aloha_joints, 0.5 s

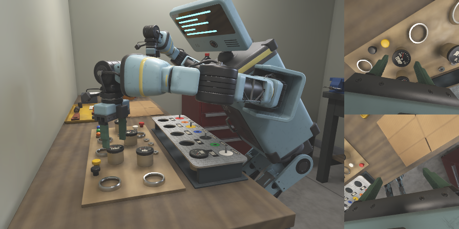R joints 156 58 -86 102 -65 116 -117, 448 -324 1077, 0 0 -100, -22 -98 0, 110. L joints 136 42 -96 77 99 -93 1, 614 298 902, 0 -1 -100, -56 -83 0, 70. Torso joints 297. Base. Camera 544 1014 1152, -15 -96 -24, -99 15 0
[2.379, 0.726, -1.684, 1.341, 1.723, -1.630, 0.021, 0.64, 2.718, 1.004, -1.500, 1.778, -1.139, 2.019, -2.036, 1.00, 0.297, 0.000, 0.000, 0.000]

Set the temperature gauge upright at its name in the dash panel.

[2.348, 0.734, -1.686, 1.353, 1.705, -1.602, 0.024, 0.64, 2.718, 1.005, -1.500, 1.779, -1.139, 2.019, -2.036, 1.00, 0.297, 0.000, 0.000, 0.000]
